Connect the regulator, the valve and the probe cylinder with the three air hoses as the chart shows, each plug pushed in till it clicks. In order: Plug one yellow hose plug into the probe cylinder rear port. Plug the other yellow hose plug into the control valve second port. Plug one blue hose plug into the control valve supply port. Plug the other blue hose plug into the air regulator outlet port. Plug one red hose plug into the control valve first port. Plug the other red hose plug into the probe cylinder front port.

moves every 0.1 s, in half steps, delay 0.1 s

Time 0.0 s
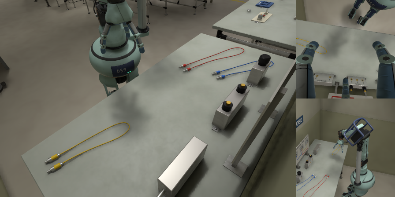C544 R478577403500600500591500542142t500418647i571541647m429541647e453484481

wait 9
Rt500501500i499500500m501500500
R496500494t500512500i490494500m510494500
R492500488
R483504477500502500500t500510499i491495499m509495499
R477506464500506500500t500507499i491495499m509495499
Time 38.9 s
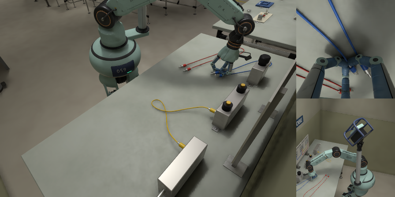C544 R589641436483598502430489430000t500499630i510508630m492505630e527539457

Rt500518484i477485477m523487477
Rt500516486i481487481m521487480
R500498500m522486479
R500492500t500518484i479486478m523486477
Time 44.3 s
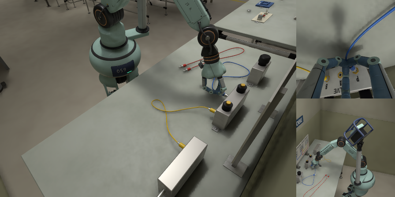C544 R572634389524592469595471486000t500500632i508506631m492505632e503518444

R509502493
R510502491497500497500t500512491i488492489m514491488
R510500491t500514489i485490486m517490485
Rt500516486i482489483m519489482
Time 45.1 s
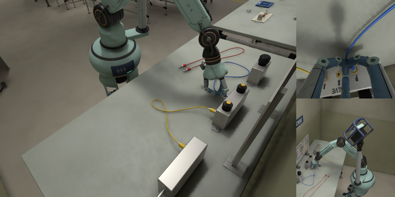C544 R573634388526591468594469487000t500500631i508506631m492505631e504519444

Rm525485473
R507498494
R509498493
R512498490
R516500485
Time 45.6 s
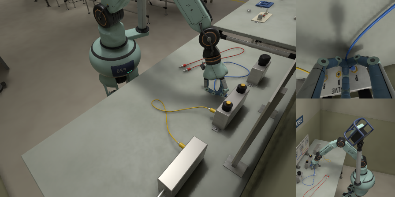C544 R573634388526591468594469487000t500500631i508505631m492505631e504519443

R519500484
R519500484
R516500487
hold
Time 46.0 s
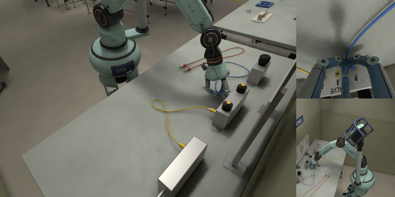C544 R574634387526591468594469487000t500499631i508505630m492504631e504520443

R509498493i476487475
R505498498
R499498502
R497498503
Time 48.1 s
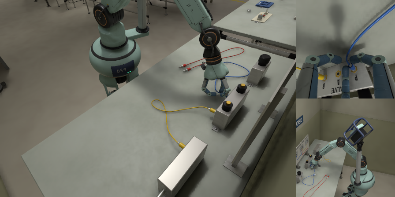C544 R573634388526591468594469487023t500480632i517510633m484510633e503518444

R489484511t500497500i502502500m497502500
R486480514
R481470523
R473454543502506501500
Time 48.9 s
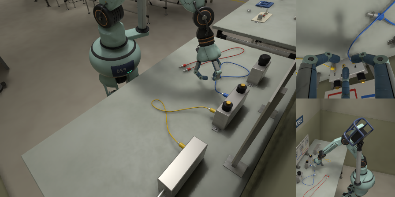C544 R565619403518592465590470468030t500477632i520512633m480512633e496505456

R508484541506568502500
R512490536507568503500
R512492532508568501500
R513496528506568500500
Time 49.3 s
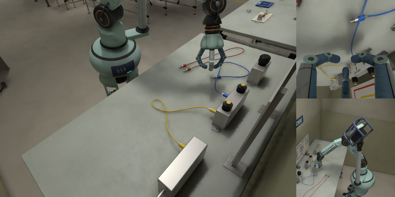C544 R567615412499594465562474426030t500477632i520512633m480512633e502507459

R514498526504568500500
R516502525505568498500
R517504523506568496500
R518504522506568496500
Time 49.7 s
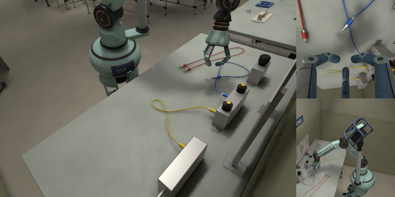C544 R569615417485595472523476406030t500477632i520512633m480512633e507512459

R516506519506568496500
R519510518504568495500
R519512518502568494500
R520514516502566494500
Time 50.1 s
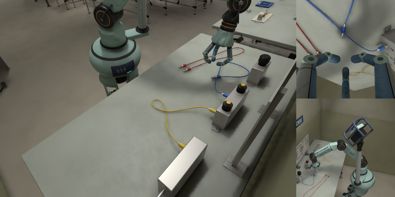C544 R573617422477597488466480408030t500477632i520512633m480512633e514520457

R522516515502568494500
R525522514502566494500
R528528510500566494500
R530536505498562493500
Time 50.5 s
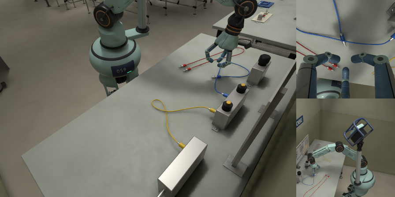C544 R578621426478598501424484437030t500477632i520512633m480512633e518527454

R532542501498552493500
R532546495500534496500
R528544489501518498500
R519532490
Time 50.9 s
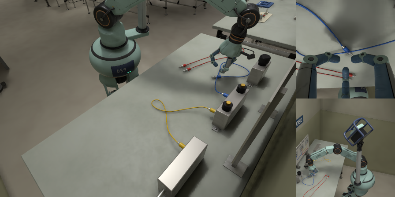C544 R585630426482598507407486466030t500477632i520512633m480512633e523537452

R509518493
R503508497
hold
hold
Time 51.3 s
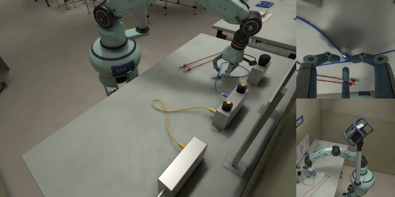C544 R587634424483598507407486467030t500477632i520512633m480512633e524539451

R499502502500494500500
R501506503501490498500
R501510503503486499500
R500512504503482499500
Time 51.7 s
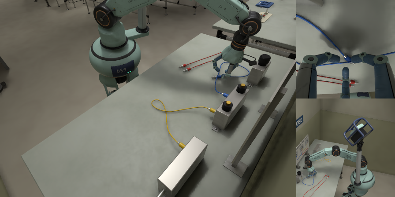C544 R588635425483598507408487462030t500477632i520512633m480512633e524540451

R500514504503482499500
R501514503503488499500
R500518500
R500518500500498500500
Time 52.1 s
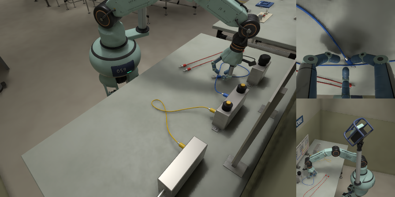C544 R588637425483598507413488453030t500477632i520512633m480512633e525541451

R500516500
R500514500
hold
Rt500500501
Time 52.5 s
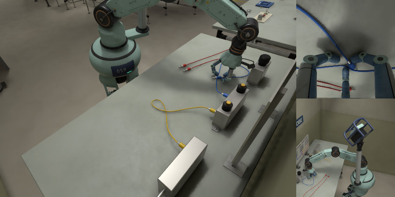C544 R588641425483598507413488452030t500477632i520512633m480512632e525542451

Rt500505501i496497500m504497500
R500504500
Ri496497500m504497500
R498504499t500503501i501501500m504497500
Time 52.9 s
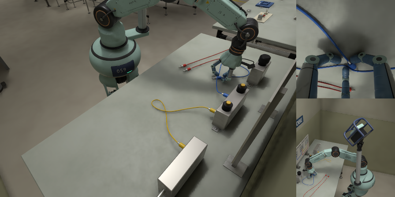C544 R588641425483598507413489452023t500481632i517510633m482510633e525542451

Rm504497500
Rt500503501m505498500
Rt500503501m505498500
Rt500503501m505498500
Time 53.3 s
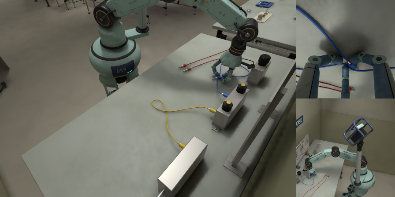C544 R588641425483598507413489452018t500485632i518510632m487508633e525542451

Rt500504500m505497499
Rt500504500m505497499
R500504500t500504500m505497499
Rt500504500m501500499
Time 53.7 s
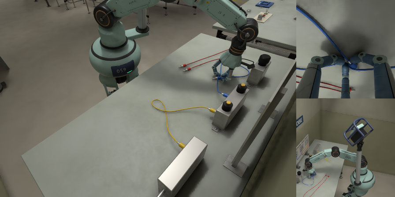C544 R588641425483598507413488452012t500490632i519510632m490505633e525542451

Rt500504500
Rt500504500
Rt500504501
Rt500505500m501500500
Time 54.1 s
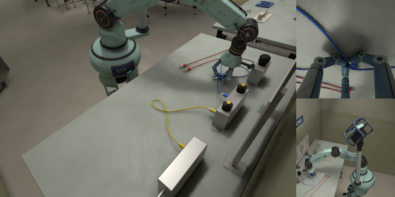C544 R588641425483598507413488452009t500495632i519510632m489506633e526543451

Rt500503498i495498498m505497497
Rt500511490i484491489m517490486
Rt500518483i475485479m525485475
Rt500520480i474486477m528484470
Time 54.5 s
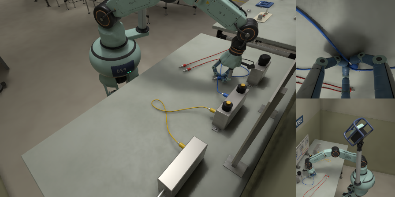C544 R588641425483598507413488452005t500498632i515507630m490506632e526543451

Rt500518483i478490482m526484474
Rt500519482i478489482m526483472
Rt500517484i481490485m524484475
R500498500t500519481i479488481m526483471
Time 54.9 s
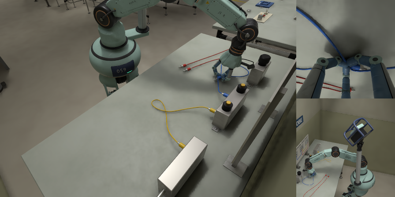C544 R588641425483598507413488452000t500500631i511506628m492506632e525543451

R500492500
R500486500t500519482i480489482m525484472
R500482500t500517485i482490485m522487477
R500478500t500514488i486491489m520488482
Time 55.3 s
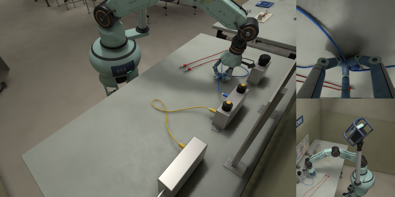C544 R588639425483598507413488452000t500500631i510506628m493504631e525542451

R500476500i485491489
R500476500t500515487i485490488m520488481
R500480500
R500488500m521488480
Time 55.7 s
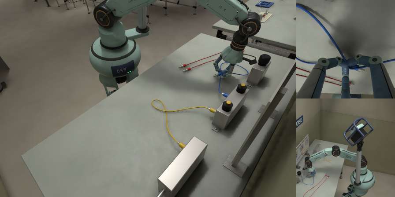C544 R588634425483598507413488452000t500501632i510507629m493504632e524539452

hold
Ri484490487
hold
Rt500512489i488492491m519490484
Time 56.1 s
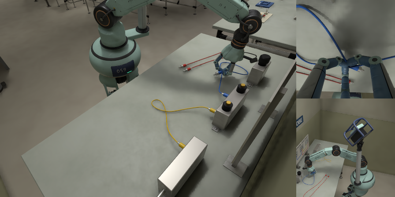C544 R587633425483598507413488452000t500501632i510506630m492504633e524538452

R499498502t500510492i491494494m517492488
R495490507i491494493
R491480514500496500500t500510491m517492487
R485468524499482502500
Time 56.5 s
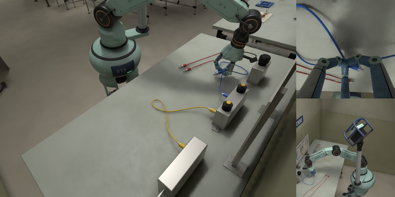C544 R587632426483598507413488451000t500500633i511506630m491503634e523536453

R486462531499468504500t500512489i488493491m519491484
R492464533499452504500t500514487i485491488m522489481
R498472533497440503500t500516485i482490485m524488478
R503480533496436505500t500516485i482489484m524487477
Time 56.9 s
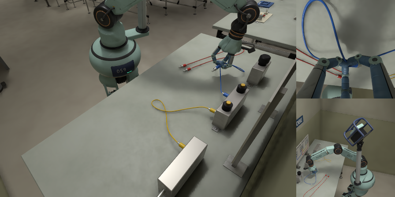C544 R584624431481598500431486429000t500501633i510506631m492505633e521528458

R506484530496436505500t500513488i485491487m521488481
R510488525495436502500t500511490i488492490m519489485
R509490521495436502500t500508492i492494493m515492488
R509496516495436502500t500506495i495496496m511494492
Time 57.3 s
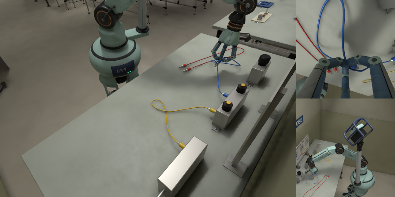C544 R586621437482597487472482406000t500501632i510507631m493503633e520524464

R512498513493434502500t500503497i498498498m508497495
R515500512494436500500t500503497i499499499m508498496
R515502510496438500500t500503497
R516504508496436499500m510497494
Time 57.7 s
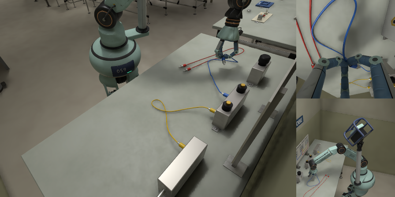C544 R588621439489597477514478403000t500500633i512507631m490503634e519521467

R519506507494436498500t500505496i496498498
R521510506495436496500t500505495i495498497m512496492
R525514503497436497500t500506495i494497497m513496492
R531518497497436497500i493497496
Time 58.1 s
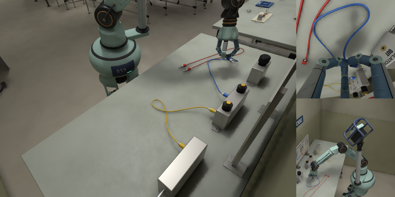C544 R593623440505595471562474426000t500500633i512507631m490503634e517518469

R540526491497442497500t500507494i493496496m514495491
R549538482497454497500i492496495m515495490
R555544473499468497500t500508493m515494489
R547542471499486497500i491495494m516494489
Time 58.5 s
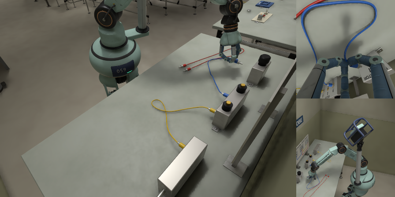C544 R602628438517595473584472454000t500500633i512507631m490503634e520521467

R536532473499496497500m516494488
R522520482t500509492i490494493m517493488
R512512490i489494493m518493487
R507506494t500510491i489494492m518493486
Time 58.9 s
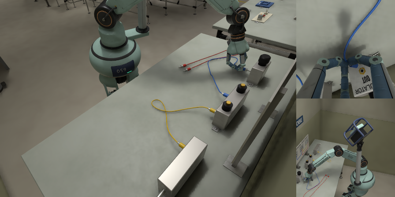C544 R610636433520594474587471460000t500500633i512507631m490502634e525532464

Ri488493492m519493486
Rt500511491i488493491m519492485
hold
Rt500510491i489493492m518493486
hold
